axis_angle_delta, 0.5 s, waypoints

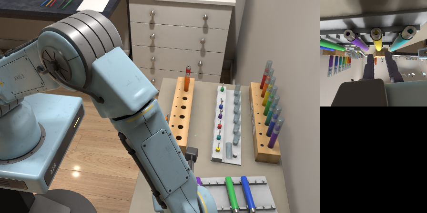R 555 -91 57, -2 71 -71, -96 -20 -18, 24. Camera 546 -500 684, -11 74 -67, 99 15 1

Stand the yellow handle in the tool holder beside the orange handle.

position: 0.1 -0.5 -0.5; rotation: 0.65 0.20 -0.73 1.2
